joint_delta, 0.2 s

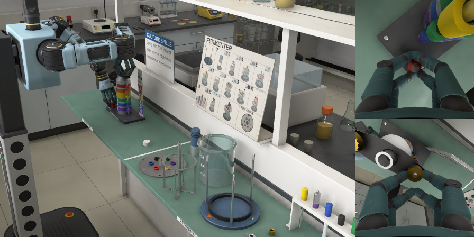R joints 93 15 -90 87 -87 91 -47, 463 3 247, 0 -1 -100, 49 -87 1, 19, tips 17 -17 130, 19 18 131, -19 5 126, -19 -5 126. L joints 89 49 -125 107 -106 36 -64, 451 159 40, 18 -28 -94, -62 -77 11, 0, tips 20 1 129, 19 -7 131, -19 -1 129, -19 7 131. Torso joints 757. Base. Camera -371 -1920 925, 47 79 -41, 86 -51 0

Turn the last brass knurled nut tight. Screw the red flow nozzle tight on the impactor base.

R501497500499502501556485t501527487i500459474m500474481r500526481 L499503500503494496502500t498475481i500542464m500534470r500460468 B500500500
